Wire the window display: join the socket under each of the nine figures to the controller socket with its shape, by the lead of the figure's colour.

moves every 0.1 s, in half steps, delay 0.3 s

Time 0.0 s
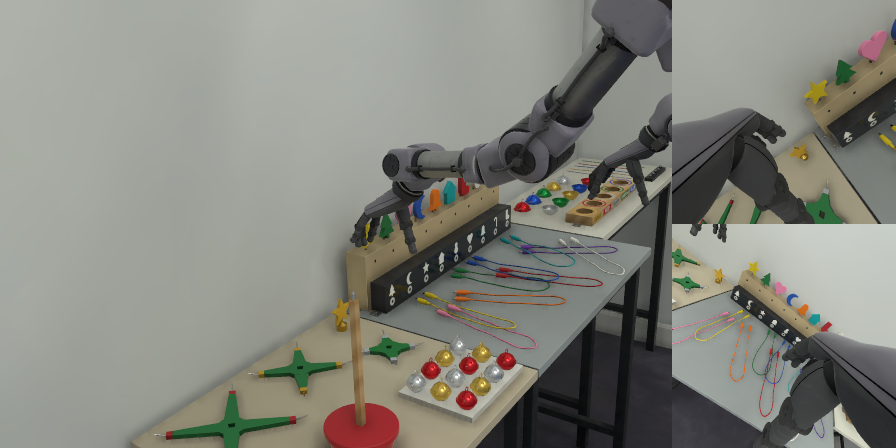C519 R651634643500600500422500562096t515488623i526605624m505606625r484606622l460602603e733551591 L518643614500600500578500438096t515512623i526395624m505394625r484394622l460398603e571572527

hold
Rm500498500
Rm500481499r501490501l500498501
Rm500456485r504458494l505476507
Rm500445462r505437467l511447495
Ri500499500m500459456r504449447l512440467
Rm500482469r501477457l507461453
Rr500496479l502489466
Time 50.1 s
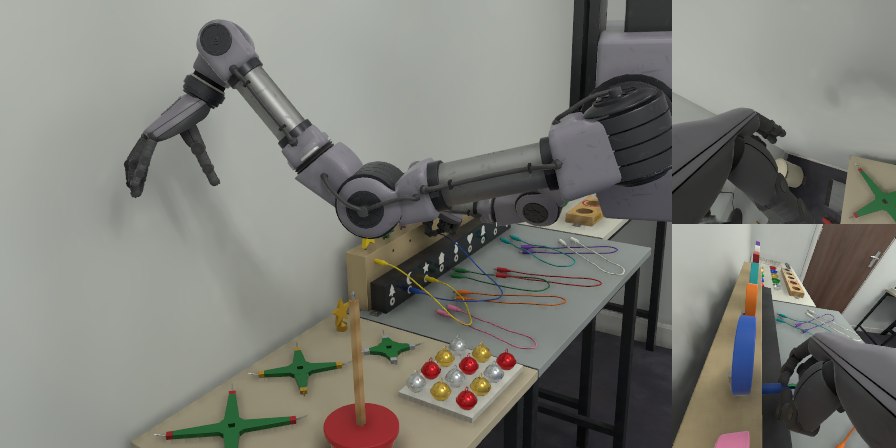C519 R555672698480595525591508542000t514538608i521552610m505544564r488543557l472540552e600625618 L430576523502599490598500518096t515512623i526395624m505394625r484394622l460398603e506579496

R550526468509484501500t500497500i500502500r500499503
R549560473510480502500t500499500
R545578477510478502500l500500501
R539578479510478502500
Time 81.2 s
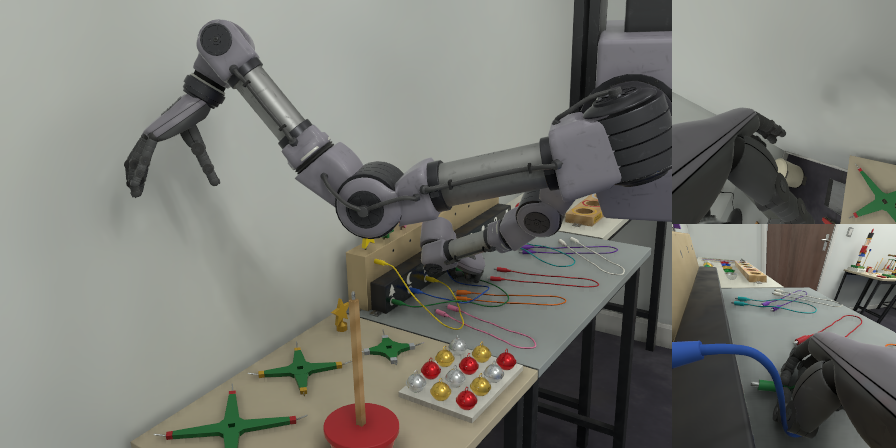C519 R571701694492589545599502514000t516537606i521553608m505544571r489540563l473538557e599628612 L430576523502599490598500518096t515512623i526395624m505394625r484394622l460398603e506579496

R511490495t501510497m500500497l500501498
R514470496497498499500t501511496i499491495m500500497r500501497l500501498
R514450498497496499500t501507497i499494496m500500497l500501498
R519432494495492498500t502503499i500496499m500501498l500501498
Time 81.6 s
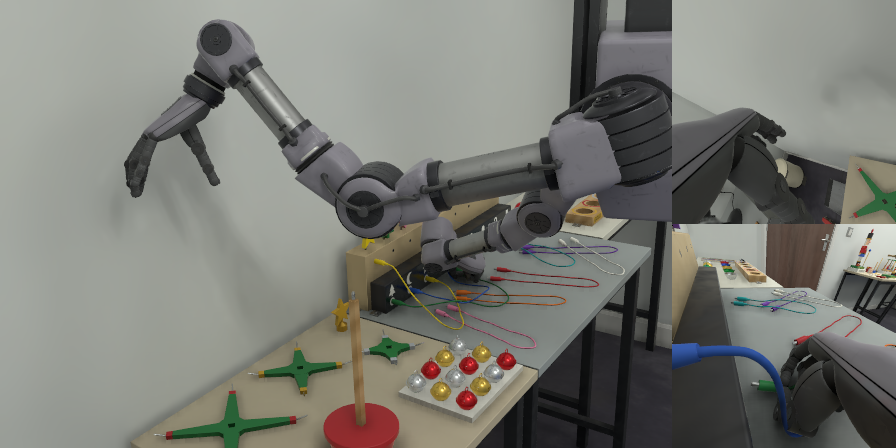C519 R572701694492589544599502514000t515537607i521552608m505544567r489540560l473538554e599628612 L430576523502599490598500518096t515512623i526395624m505394625r484394622l460398603e506579496

R520422485493490499500t502503499m500501500r500501500l500501500
R510412472490490498500m500500502r500501502l500500501
R494410459490492498500m500499503r500500502l500500502
R465424443490492498500t501505498m500499503r500499503l500499502
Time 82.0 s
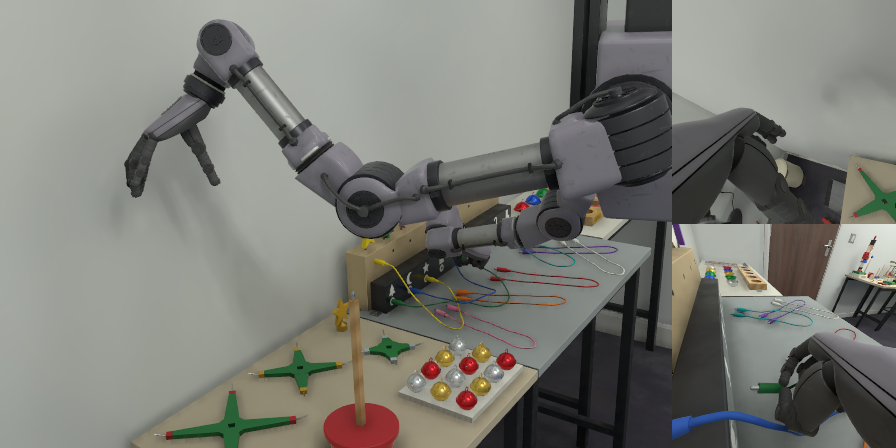C519 R575690692491590542598502518000t515538608i521552609m505544564r488541557l472539552e609631612 L430576523502599490598499518096t515512623i526395624m505394625r484394622l460398603e506579496

R444446434492490497500m500500503l500499502
R424468428490490498500
R418484428490492498500r500500501
R413494432493492499500
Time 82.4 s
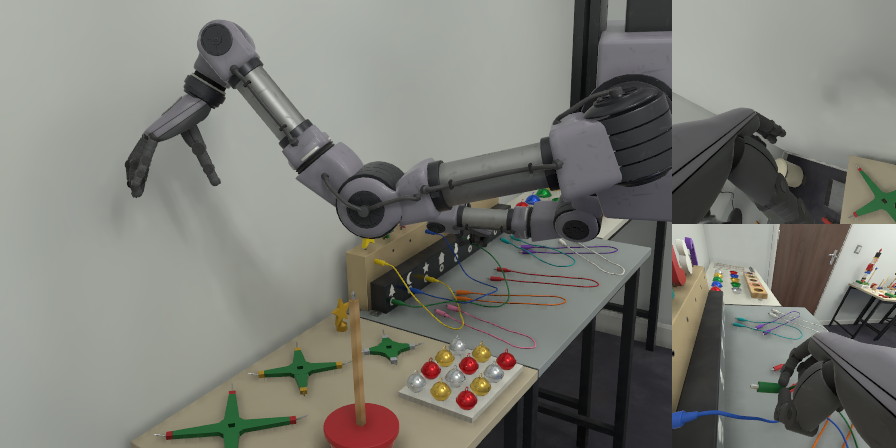C519 R572673683490593535597502524000t515537608i521552610m505544567r488541560l473539554e618632611 L430576523502599490598499518096t515512623i526395624m505394625r484394622l460398603e506579496

R412500435493490499500
R414504445490490498500m500500499r500500499
R418506458490490498500m500500498r500501498l500501499
R430506484493492499500
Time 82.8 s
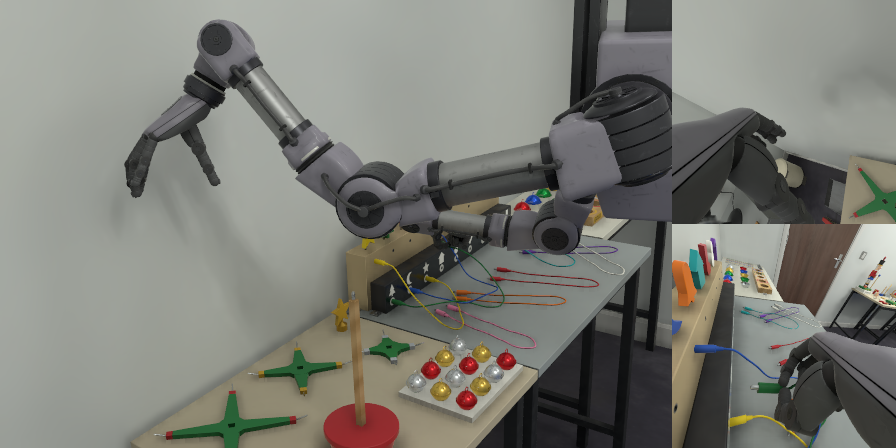C519 R556670668489595529595502530000t515537608i521552610m505544569r489541561l473538555e604634601 L430576523502599490598500518096t515512623i526395624m505394625r484394622l460398603e506579496

R445508503493492499500
R463506515493494499500m500500499l500500499
R475504517496494500500
R486502512498496501500r500500499
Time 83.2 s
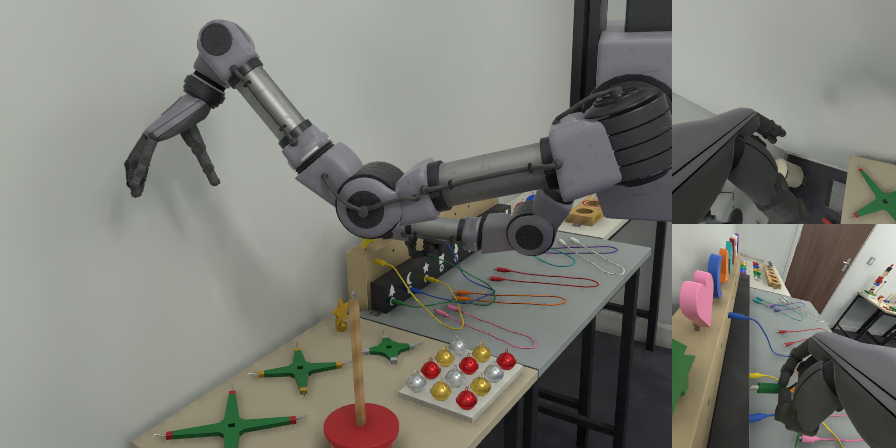C519 R540672661489597523593502536000t514537608i521552610m505544567r488542559l473539554e589631595 L430576523502599490598500518096t515512623i526395624m505394625r484394622l460398603e506579496

R493502505498498501500
hold
hold
hold
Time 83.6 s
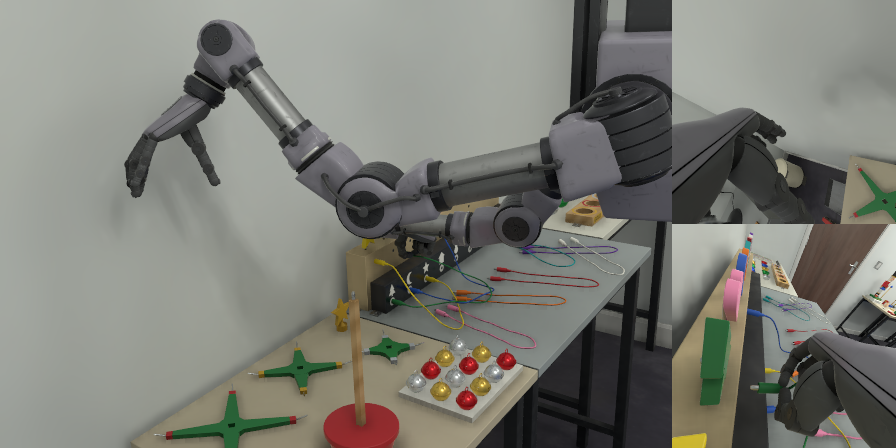C519 R535672664489597519592502539000t514537608i521552610m505544566r488542559l473539553e583628597 L430576523502599490598500518096t515512623i526395624m505394625r484394622l460398603e506579496

R496500506499496498500
R491500510498494496500
R488500512
R489500509
R492500508
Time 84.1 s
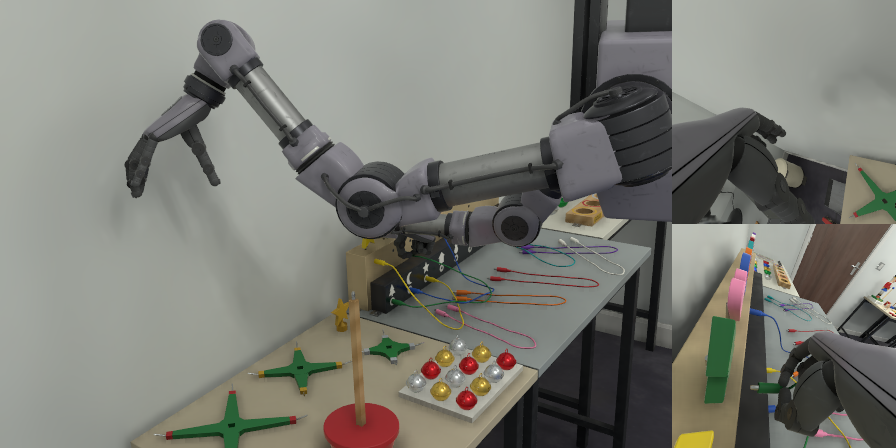C519 R534673664489598518591502541000t514537608i521552610m505544566r488542558l473539553e583627598 L430576523502599490598499518096t515512623i526395624m505394625r484394622l460398603e506579496

R494500507
R495498504
R493494505
R486492508i500495497
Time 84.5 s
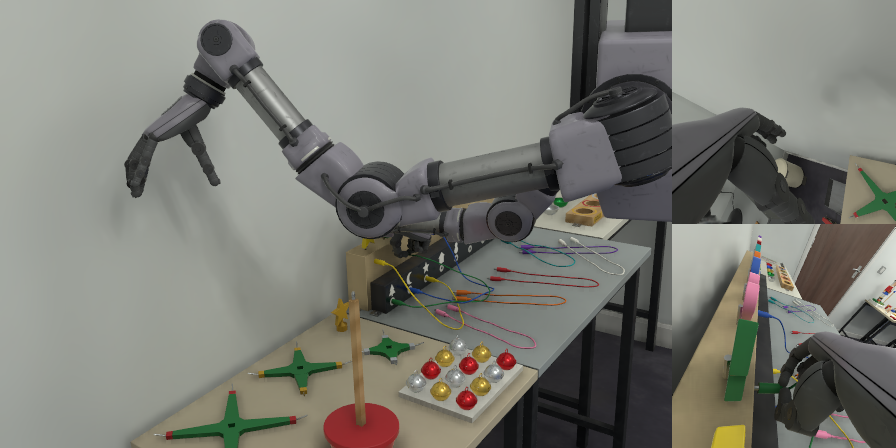C519 R532673666490598518591501542000t514537608i521552610m505544566r488542558l473539553e580625599 L430576523502599490598499518096t515512623i526395624m505394625r484394622l460398603e506579496

R478492514t502506498
R474492515t502506497i499493496
R473490518t503506497
R475490517t504506497i499491494
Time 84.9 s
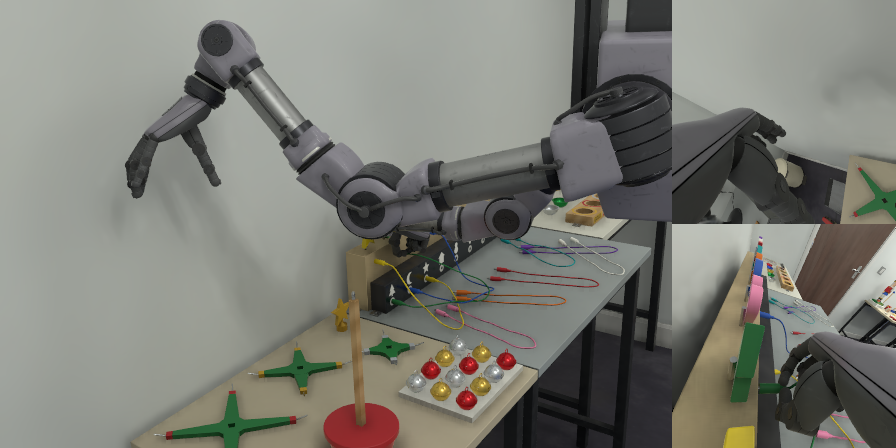C519 R531672667491598518591501542000t514538608i521553610m505544566r488542558l473539553e579624600 L430576523502599490598499518096t515512623i526395624m505394625r484394622l460398603e506579496

R478490516i499490494
R478490516t505507497i499489494m500500499
R481490512t505508496i499488493
R493494505
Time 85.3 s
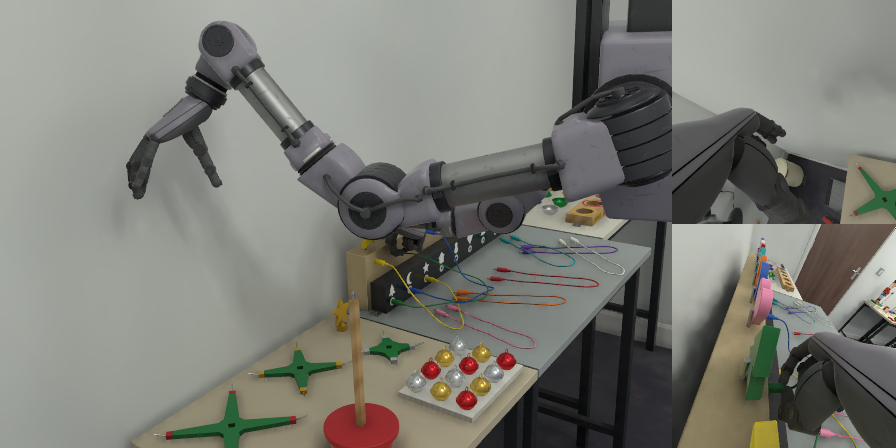C519 R530672668491598517591501541000t512540608i521554611m505544566r488542558l473539553e575621601 L431577523503599490598499518096t515512623i526395624m505394625r484394622l460398603e506579496

R506500498t506509495i499487492m500500499r500501499l500501499
R507500497
Rt505511494i499487491m500501498r500501498l500501498
Rt504509495i499488492
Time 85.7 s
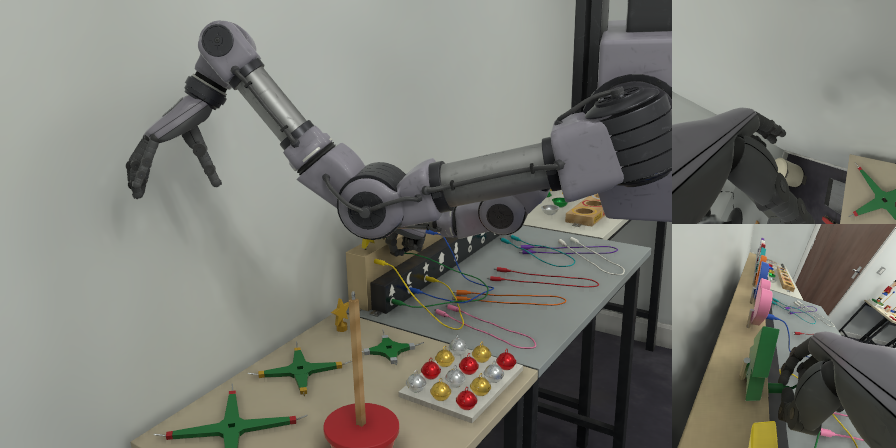C519 R530672668490598518591501541000t512540608i521554611m505544565r488542558l473539553e576621601 L430577523502599490598499518096t515512623i526395624m505394625r484394622l460398603e506579496

Rt504508496i499489493
R502500499
R505500496t504505497i500494495m500499502r500499502l500499501
R508500494t503498499i500502498m500500506r500499505l501498505
R516498487t502493500i501508499m500498508r500497507
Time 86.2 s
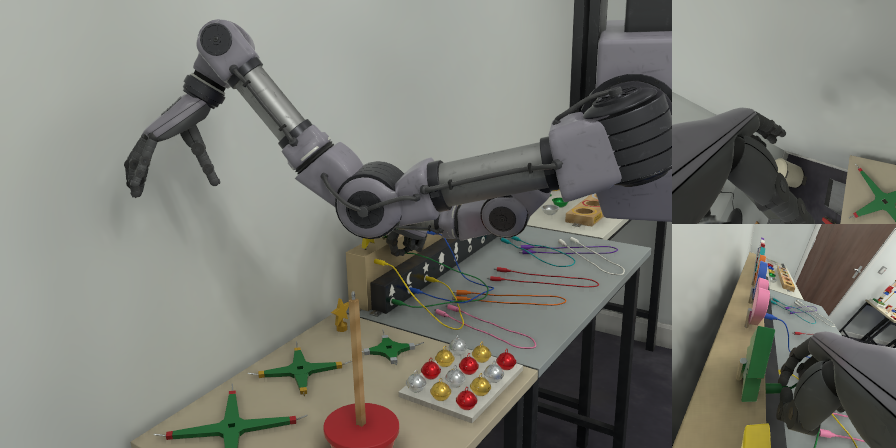C519 R530672668490598518591502542000t513539608i521553611m505545563r488543556l472540551e578623600 L430576523502599490598499518096t515512623i526395624m505394625r484394622l460398603e506579496

R525494481t501493500i501510500m500499508r500498507l500499505
R535488481503502501500r500499505l500499504
R548482486504506500500t500498500i500503500m500500503
R565486510507510501500l500500502
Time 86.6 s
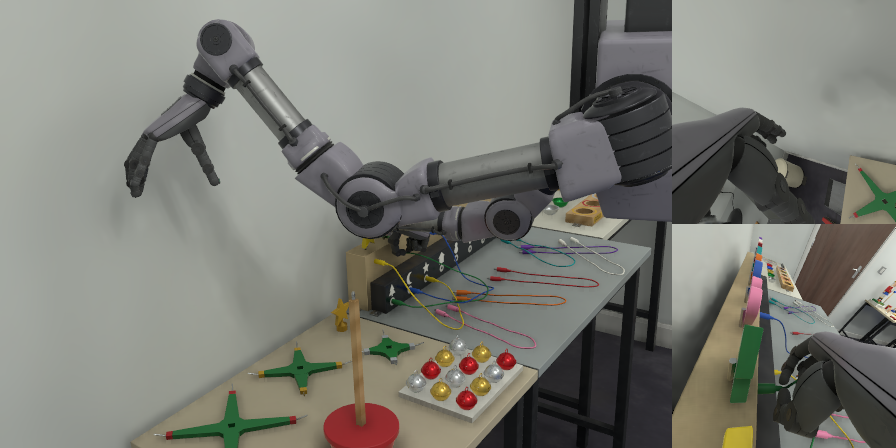C519 R532672666490598518591502542001t516534608i522557609m505543570r489541562l473538556e579625600 L430576523502599490598499518096t515512623i526395624m505394625r484394622l460398603e506579496

R578494537508512503500i500499500
R587502557510512502500
R587504563510512502500
R587506563510512502500
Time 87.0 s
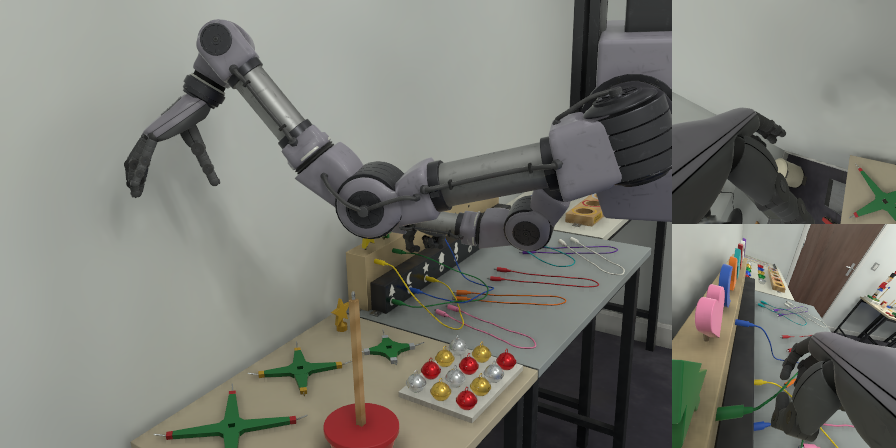C519 R543669666490597522593501537007t516531608i522562609m505543574r489540566l473537559e589630598 L430576523502599490598499518096t515512623i526395624m505394625r484394622l460398603e506579496

R585504564510512502500
R588504565510512502500
R588506565510512502500
R584510562510512502500
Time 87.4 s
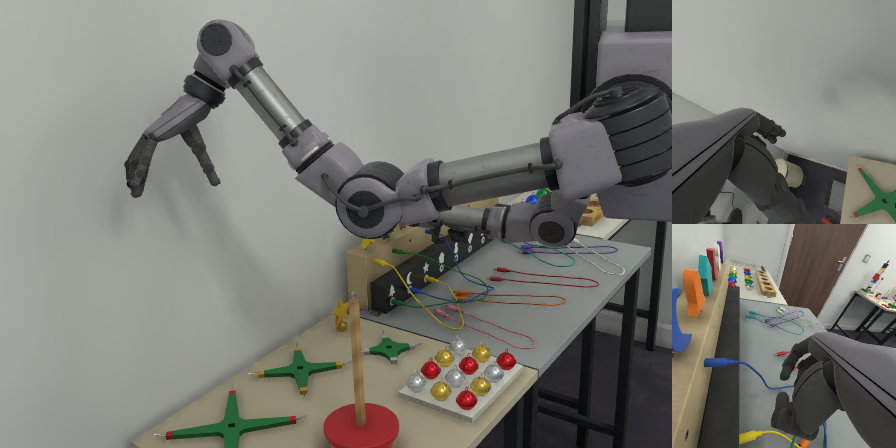C519 R561670679490595530596501530006t516531608i522561609m505543574r489540566l473538560e604632607 L430576523502599490598499518096t515512623i526395624m505394625r484394622l460398603e506579496

R583520563510512502500
R572542554510512502500
R559566543510510502500
R536574524507508501500
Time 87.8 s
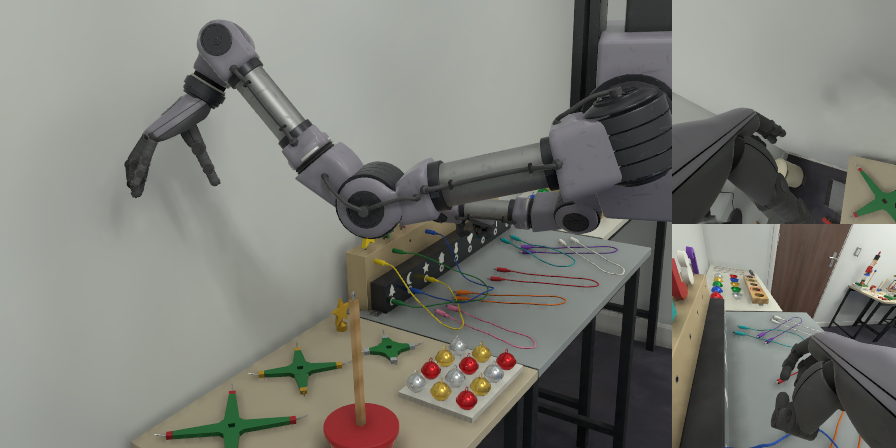C519 R579671692491592537598501521006t516531608i522561609m505543574r489540566l473538560e620630617 L430576523502599490598499518096t515512623i526395624m505394625r484394622l460398603e506579496

R518568512507506501500
R506552504504504500500
R503534501503502501500
R503516501
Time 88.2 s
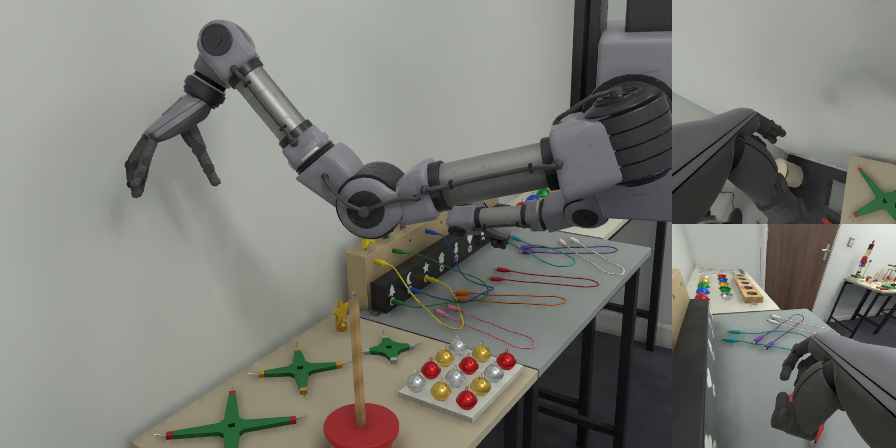C519 R590684701492590543599502515006t516531608i522561609m505543574r489540566l473538560e625628619 L430576523502599490598499518096t515512623i526395624m505394625r484394622l460398603e506579496

hold
hold
hold
B499497500
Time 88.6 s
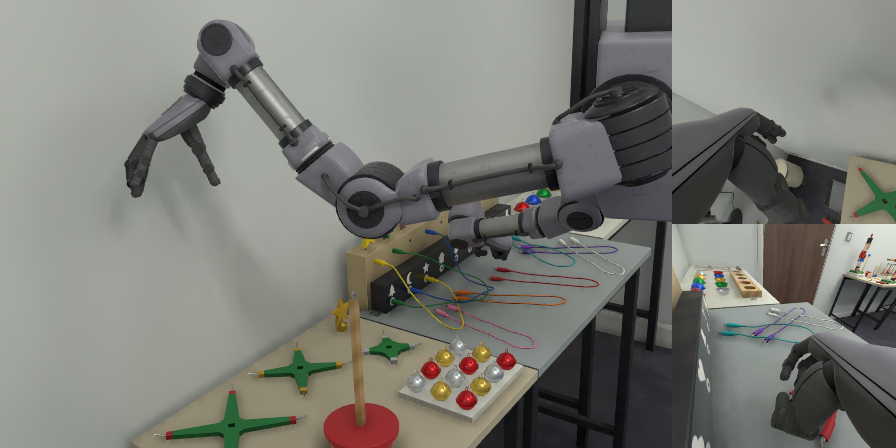C519 R590690701492589544599502513006t516531608i522561609m505543574r489540566l473538560e622629618 L430576523502599490598499518096t515512623i526395624m505394625r484394622l460398603e506579496

B495487500
B491472501
B486458501
B483448501
B481443501
